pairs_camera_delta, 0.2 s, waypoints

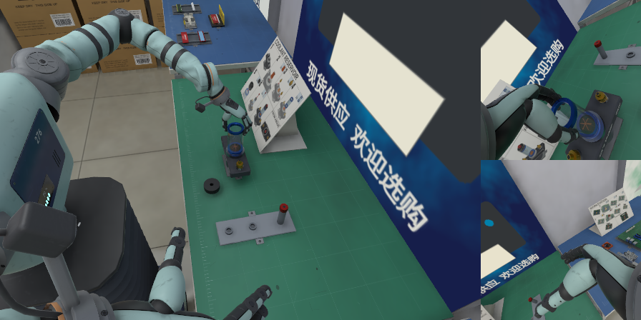R -20 103 274, 26 -29 92, 81 58 -5, 81, tips 13 -10 103, 18 89 104, 3 90 105. L -16 -99 945, -4 67 74, -99 -14 7, 47, tips 13 -9 104, 20 -69 105, 5 -69 105. Base. Camera 801, 3 -67 -74

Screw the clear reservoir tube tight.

R: position x=+0 y=+0 z=+0 | L: position x=+0 y=-1 z=+1 rotation rx=-1.0 ry=+14.9 rz=+15.8 grip=-15 thumb thumb_x=-1 thumb_y=-16 thumb_z=-2 index index_x=+0 index_y=+9 index_z=-1 middle middle_x=+0 middle_y=+9 middle_z=-1 | base forward=+0 left=+0 turn_left=+0.0
